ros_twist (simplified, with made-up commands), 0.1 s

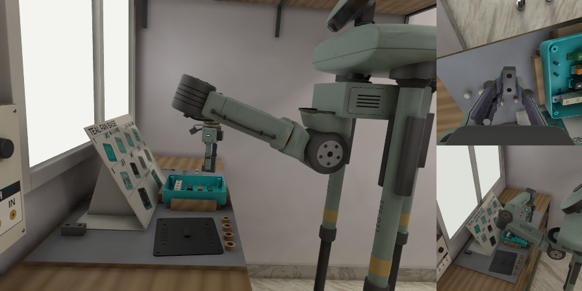R 511 -363 856, 1 -1 -100, 25 97 -1, 23. Base. Camera 536 751 1144, -5 -98 -19, -100 4 6

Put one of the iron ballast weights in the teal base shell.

twist: {linear: {x: 0.034, y: 0.225, z: 0.056}, angular: {x: 0.01, y: 0.00, z: 0.45}}
gripper: {position: 0.014}
cmd_vel: {linear: {x: 0.000, y: 0.000}, angular: {z: 0.00}}
